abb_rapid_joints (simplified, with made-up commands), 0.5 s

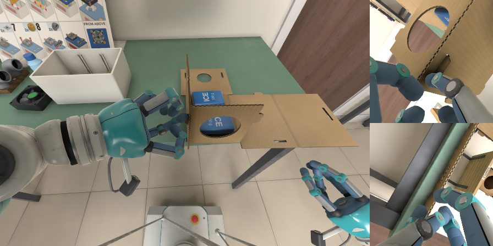R joints -31 23 -13 81 -17 50 38, 253 -293 -18, 88 47 0, 10 -19 98, 0, tips 0 18 115, 13 0 125, 0 20 128, -16 0 125. L joints -18 8 -32 122 -136 44 125, 305 5 123, 49 -81 -31, -4 34 -94, 6, tips 0 0 123, 19 0 91, 0 -19 91, -19 0 91. Torso joints 539. Base. Head 0 54. Camera 148 0 323, 58 0 -81, 0 -100 0
T_ROB_R: MoveAbsJ [-30.9,22.7,-13.2,80.9,-17.2,49.9,38.2], v10, fine, tool0;
T_ROB_R: g_MoveTo 0.0;
T_ROB_R: Set_thumb [0.0,17.9,114.7];
T_ROB_R: Set_index [12.6,0.0,124.7];
T_ROB_R: Set_middle [0.0,20.2,127.5];
T_ROB_R: Set_ring [-16.2,0.0,125.4];
T_ROB_L: MoveAbsJ [-17.7,8.2,-31.7,122.4,-136.0,44.3,124.5], v10, fine, tool0;
T_ROB_L: g_MoveTo 6.3;
T_ROB_L: Set_thumb [0.0,0.3,122.9];
T_ROB_L: Set_index [19.2,0.0,91.1];
T_ROB_L: Set_middle [0.0,-19.4,90.6];
T_ROB_L: Set_ring [-19.3,0.0,90.6];
Set_torso [538.9];
Set_base [0.0,0.0,0.0];
Set_head [0.1,54.4];

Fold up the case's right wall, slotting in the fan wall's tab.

T_ROB_R: g_MoveTo 5.4;
T_ROB_R: Set_thumb [0.0,-0.4,122.9];
T_ROB_R: Set_index [18.5,0.0,92.1];
T_ROB_R: Set_middle [0.0,20.3,92.2];
T_ROB_R: Set_ring [-19.6,0.0,92.5];
T_ROB_L: Set_thumb [0.0,0.0,123.0];
T_ROB_L: Set_index [18.5,0.0,91.9];
T_ROB_L: Set_middle [0.0,-19.6,91.4];
T_ROB_L: Set_ring [-19.1,0.0,91.0];
Set_base [0.1,0.0,0.0];
